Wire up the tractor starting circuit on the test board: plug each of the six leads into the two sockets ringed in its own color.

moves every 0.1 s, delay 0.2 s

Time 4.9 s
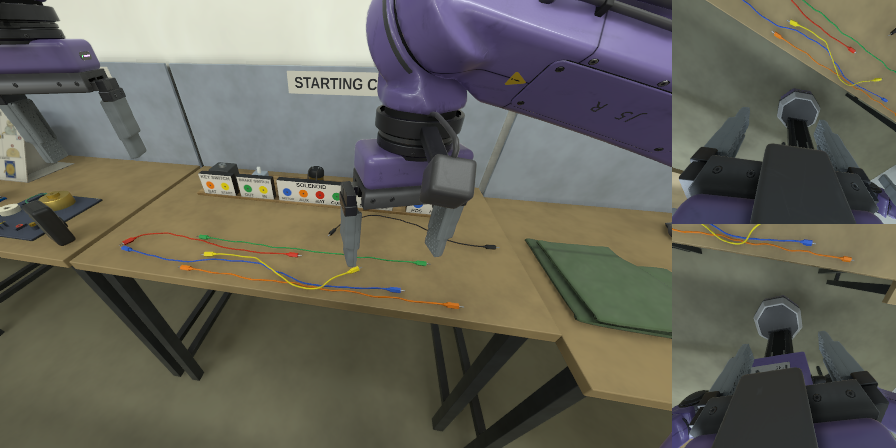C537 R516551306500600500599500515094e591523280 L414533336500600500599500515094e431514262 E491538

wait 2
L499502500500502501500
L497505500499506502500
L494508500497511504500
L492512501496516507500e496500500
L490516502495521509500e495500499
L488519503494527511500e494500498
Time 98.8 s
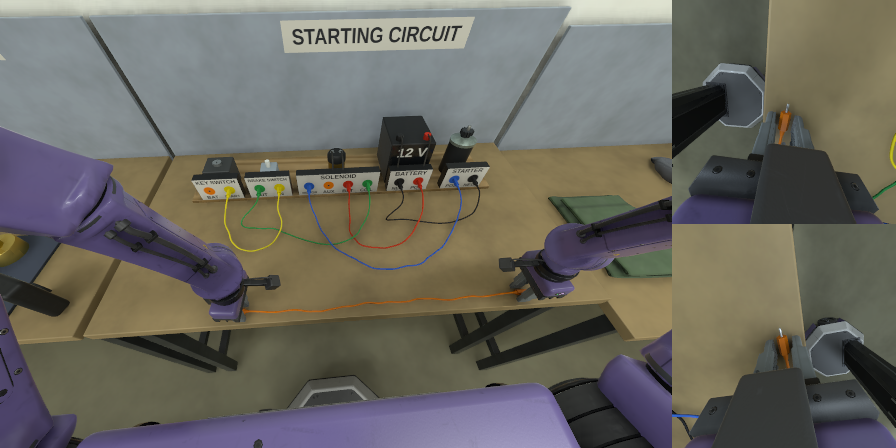C552 R613649312510599501508500400024e595518278 L442649300490600500500500600024e436514277 E495553

hold
L500500500
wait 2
R496489502500499500500 L500489503500501500500
R490478504501497500500 L499477506500503500500e478489484
R478466510502492500500 L496467514499507500500e464487478
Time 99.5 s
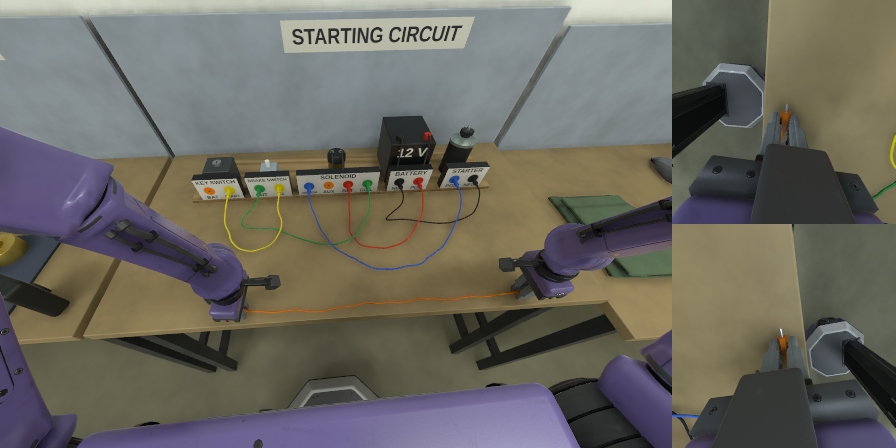C552 R613649312510599501508500400013e595518277 L442649300490600500500500600013e436514276 E495553

R464460516504487501500 L491464521498512500500e456491478
R449465526506482501500 L485468530498517501500e454499485
R437474534507478502500 L480474537497521501500e456507493
R429485541507475503500 L477483541497524501500e460513502
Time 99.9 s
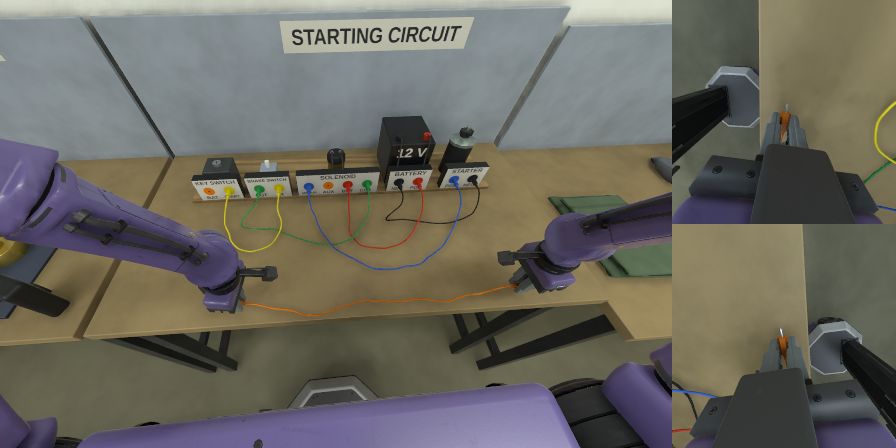C552 R606639316510599505517503401013e590511270 L441639304490600500508501600013e424511270 E495553

R425493544507474503500 L474490544497525501500e465518508
R423497544507474504500 L473495544497525501500e470521512
R422499544508474505500 L472498544497525502500e474523514
R421499543508473506500 L472499544497525502500e477524515
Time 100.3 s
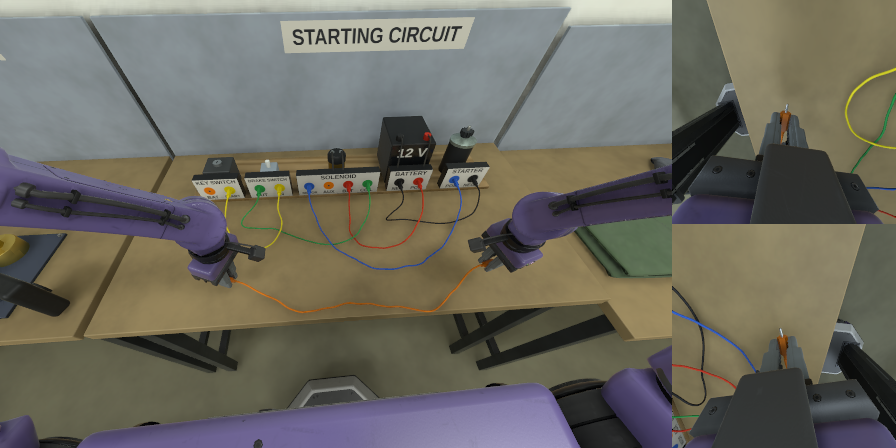C552 R584634328505599514541510410013e584510274 L434634317489599499533505594013e411516271 E495553

R420499544507473507500 L472499544498525502500e480524516
R420499544507473507500 L472499545498525502500e482524515
R420499544506474507500 L472499545498525502500e485524515
R420499543506474508500 L472499545498525502500e487525516
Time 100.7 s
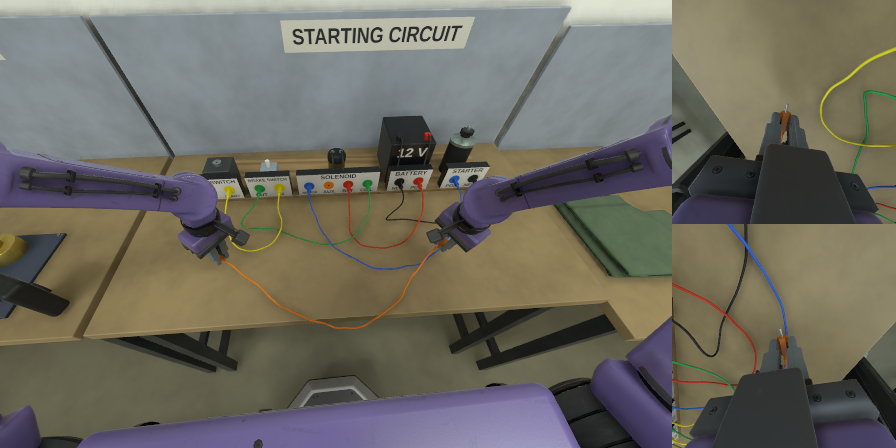C552 R560633341495598521565519426013e581514283 L425633331487599499557508581013e405523276 E495553

R420499543506474508500 L472499544498525503500e489525516
R421499542505474508500 L472499544498525503500e492526516
R421499542505474509500 L473499544498525503500e494526516
R422499542504474509500 L473499545499525503500e496527517
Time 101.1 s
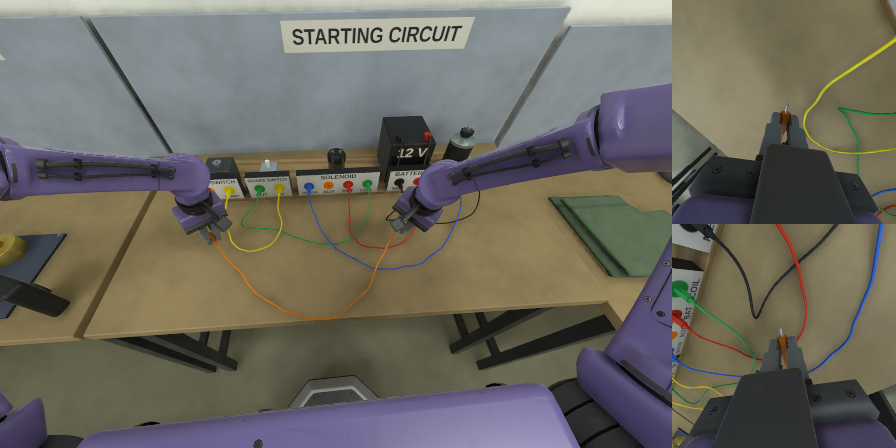C552 R535633355482596523581528449013e579523294 L416633345485599500577512563013e401531281 E495553

R423499543503474509500 L474500546499525503500e499528518
R429502543503474509500 L475503547499526503500e502530519
R437505544502474509500 L478506547500525503500e506532522
R451509542502476509500 L482509546500524503500e509533521
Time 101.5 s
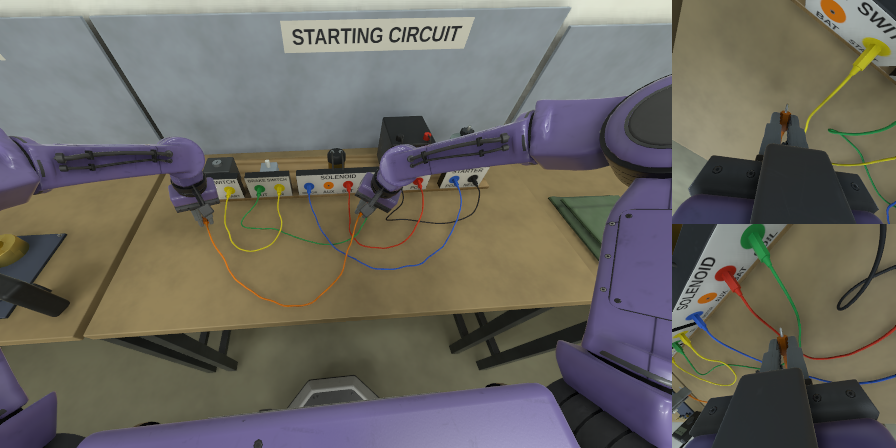C552 R510633368468593519590536474013e575538307 L408633359482598502591515539013e400540287 E495553

R466512539501479509500 L486511543500521503500e512535522
R481513532501484507500 L491511536500517503500
R491512524500488505500 L495510527501512502500
R498509515500493503500 L498507516501507502500
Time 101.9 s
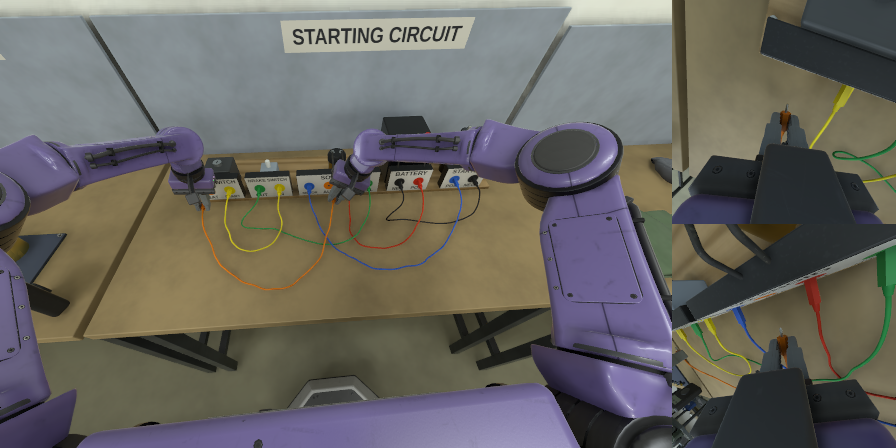C552 R494635380456589510589545499013e568557315 L402636373480598506597518515013e403551294 E495553

hold
hold
hold
hold
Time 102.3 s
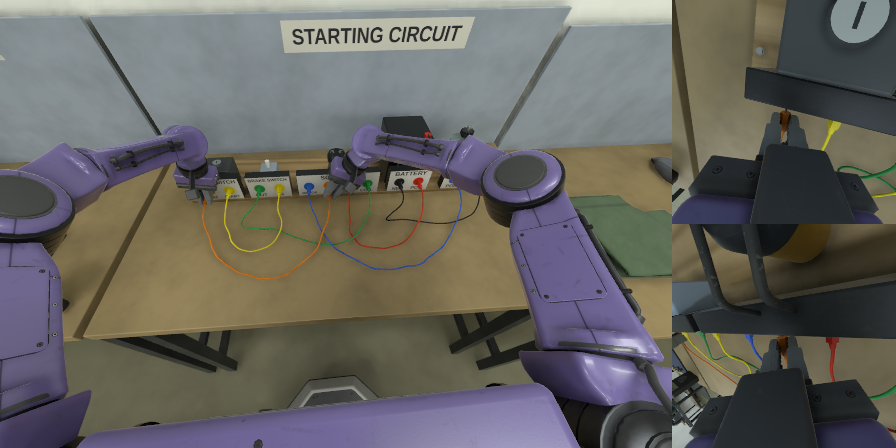C552 R493638385452587506588548506013e565563316 L401638379479597508598520507013e406555296 E495553

R500500500
R500500501
R499499502 L500499502
R499499505 L500498504
R499499508501500500500 L500498507
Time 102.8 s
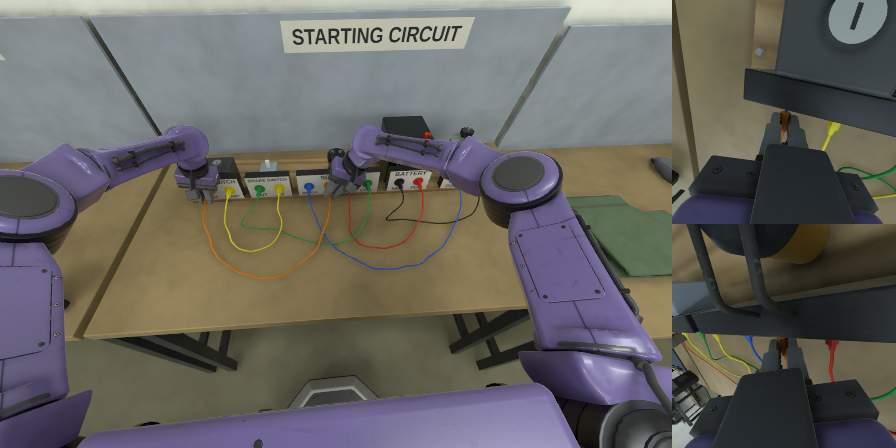C552 R493638385452587507588548506013e565564316 L401638379479597508598520507013e406555296 E495553

R499500511 L500499510501500500500
R499500512 L499500512
R499500512501501500500 L499501512502501500500
R499500513502501500500 L499500513
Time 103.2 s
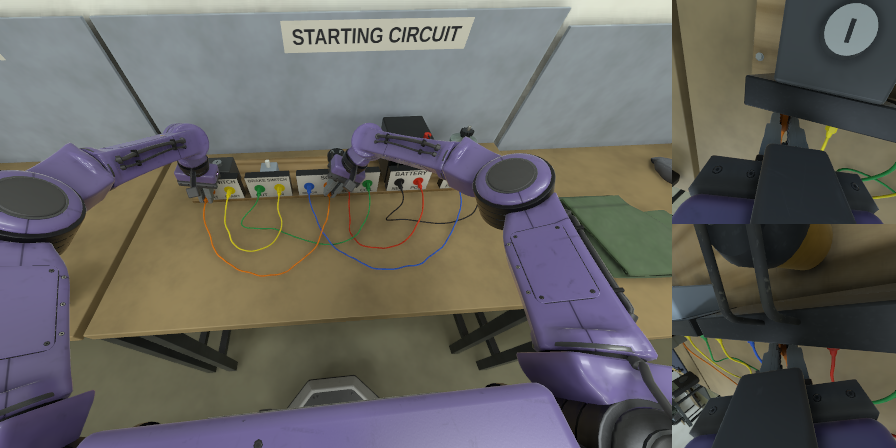C552 R492637388452587507588548506013e562566316 L401637381479597508598520507013e408557298 E495553

R499500515 L499500515503501500500
R499500517502501501500 L498499517
R498500519503502501500 L498500519503500500500
R498500519 L498500519
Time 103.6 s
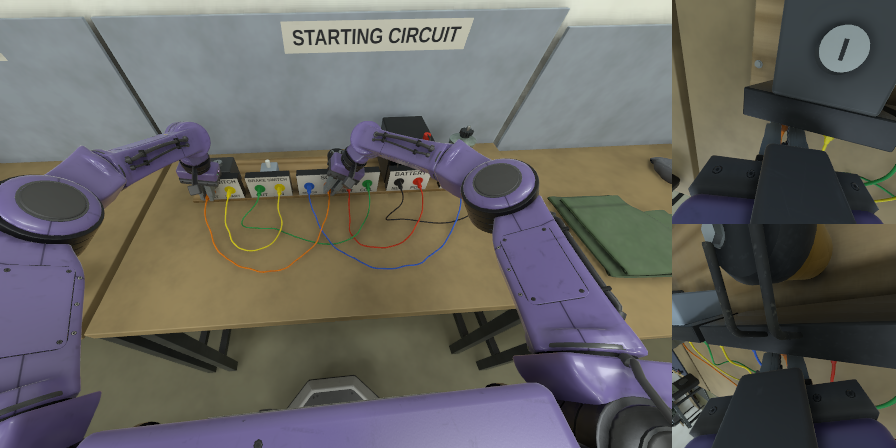C552 R492638391452588507588547506013e558568318 L400638385479597509598520506013e410561301 E495553

R498500514 L499499514
R499500507501501501500 L499499506502500500500
R500500500500500501500 L500499499500500500500
R500499498499500501500 L500499498
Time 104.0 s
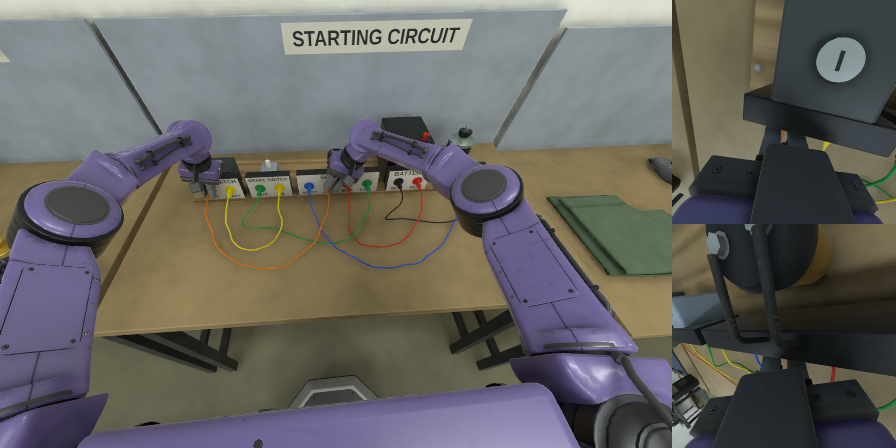C552 R492638393453588507588547506013e556570319 L400638387479597509598520506013e411563303 E495553

L500499498
hold
hold
hold
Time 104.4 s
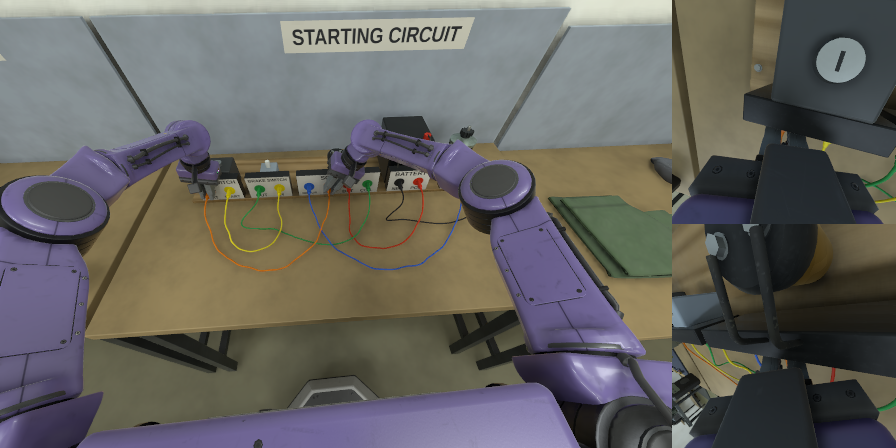C552 R492637390452587507588548506013e559567317 L401638384479597508598520506013e410559299 E495553

hold
hold
hold
hold
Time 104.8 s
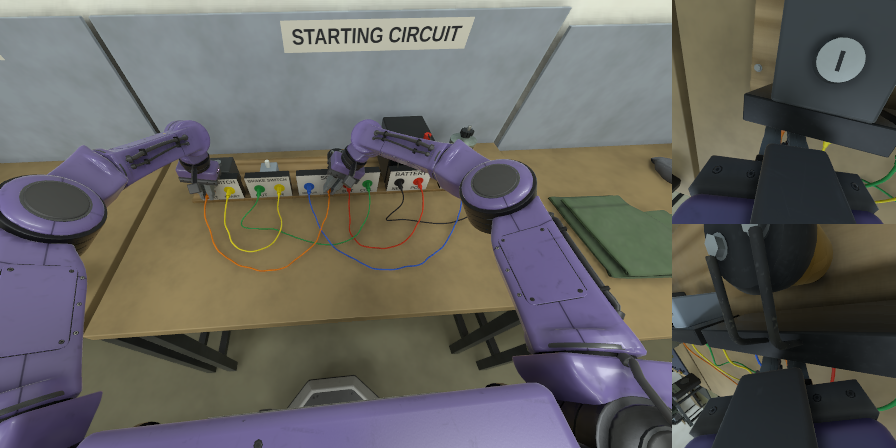C552 R492637390452587507588548506013e559567316 L401638384479597508598520506013e410559299 E495553

R500499498
hold
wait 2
R500499498500500500511 L500499498500499500511
hold
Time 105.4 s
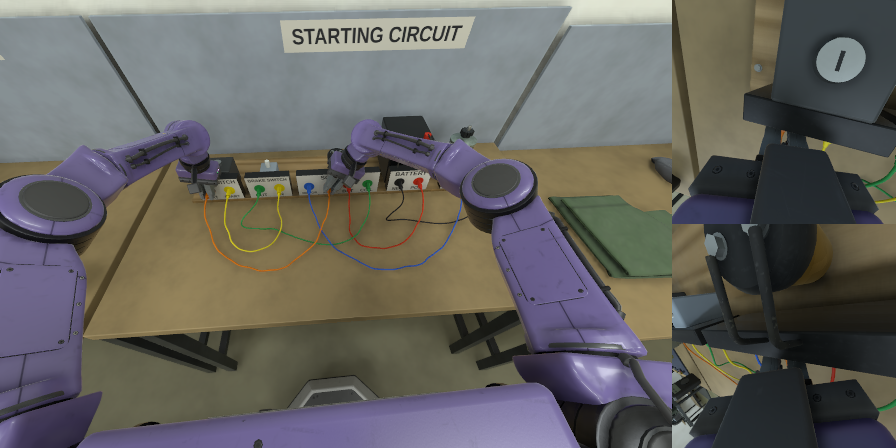C552 R492637390452587507588548506013e559567316 L401638384479597509598520506013e410559299 E495553

hold
L500499499500500500500
hold
hold
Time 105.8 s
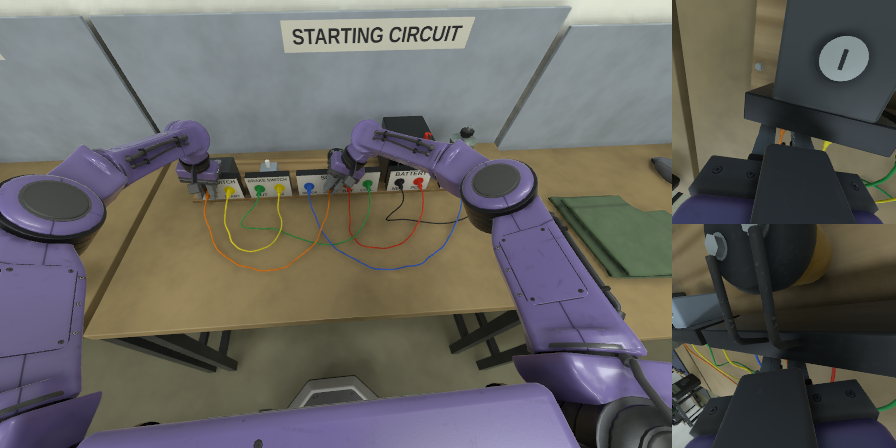C552 R492637390452587507588548506013e559567316 L400638384479598508598520507024e410559299 E495553

hold
hold
R501499499 L501498500
R504490495 L502490496
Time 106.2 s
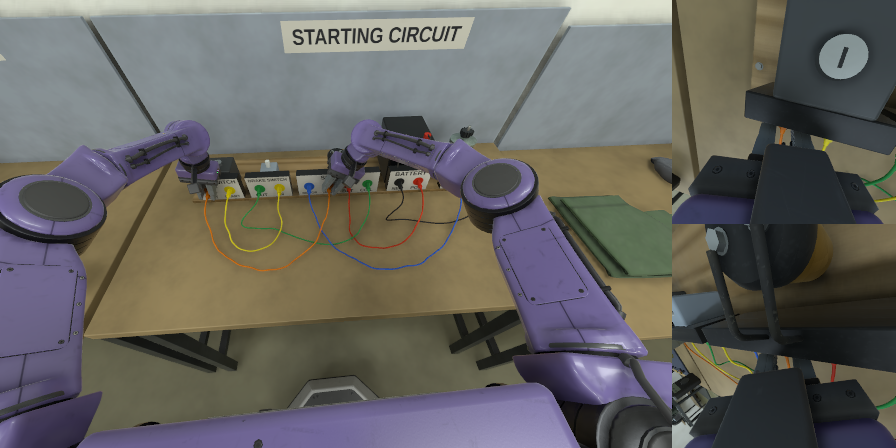C552 R492637390452587507588548506024e560567317 L400637384479597508598520507024e410559299 E495553

R507480490 L504479490
R508470484 L504470484
R507466479e527469493 L504465478e482467481
R504464474e526469492 L502464475
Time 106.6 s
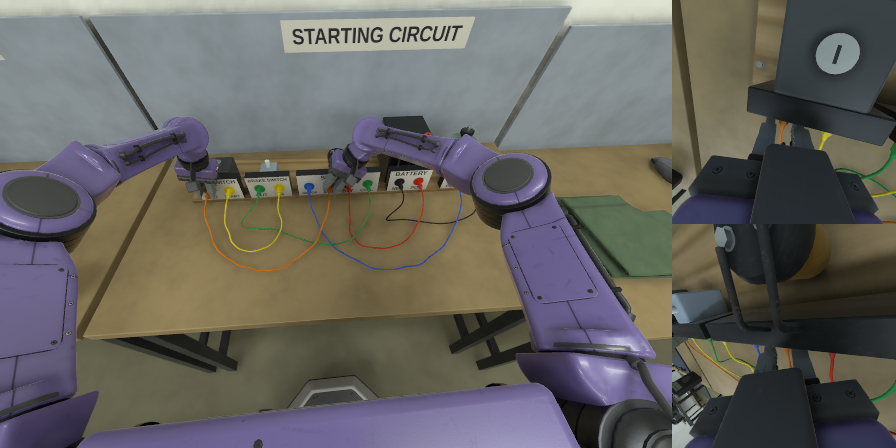C552 R494633388452587507588548506024e564562316 L401633382479597508598520507024e408554297 E495553

R500465473 L501465473
R498465471 L500466472
R497467471 L500468472
R497472475 L500473475
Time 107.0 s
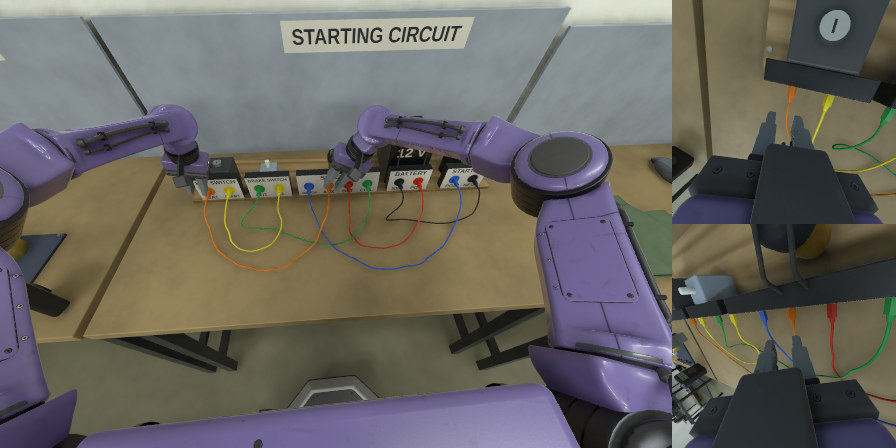C552 R494622380452587507588548506024e572552313 L402622374479597509598520507024e401543289 E495553

R497479481 L500479480
R498488488 L500487488
L500494494
hold
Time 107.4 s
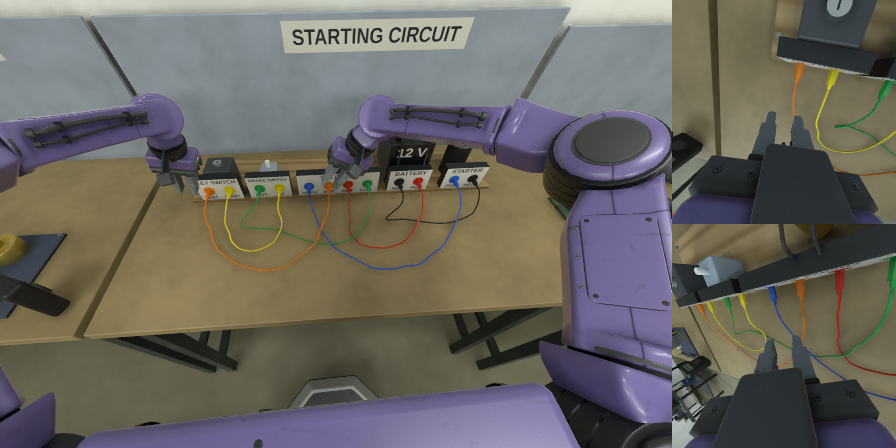C552 R493614373452587507588548506024e575545310 L402614367479597509598520507024e398537284 E495553

L500500499500500500500
hold
hold
hold
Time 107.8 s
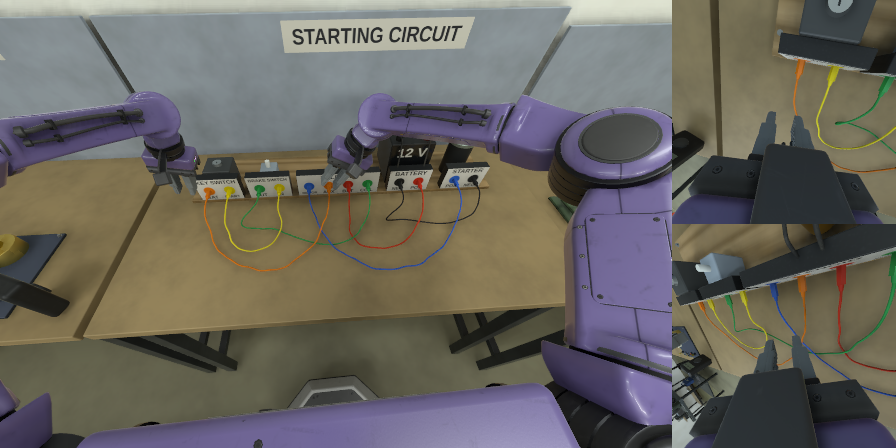C552 R493614373452587507588548506024e575544309 L402614366479597509598520507024e398536282 E495553

hold
R500500501
hold
R500500501
hold
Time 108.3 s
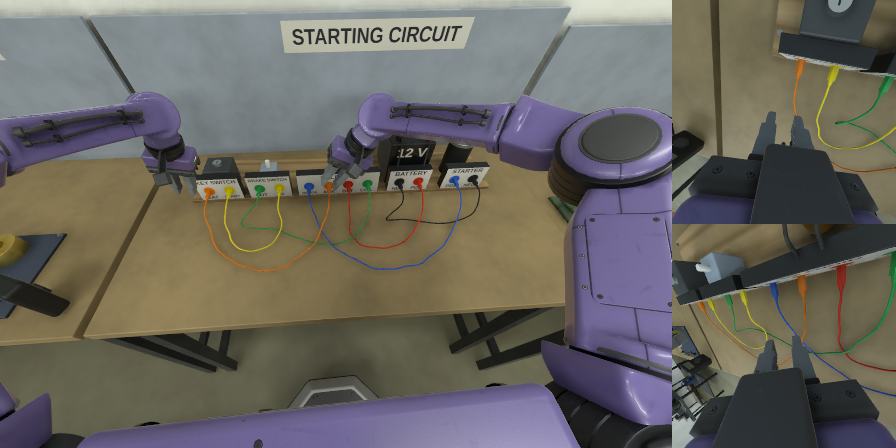C552 R493614373452587507588548506024e575545309 L402614366479597509598520507024e398536282 E495553

hold
hold
hold
hold
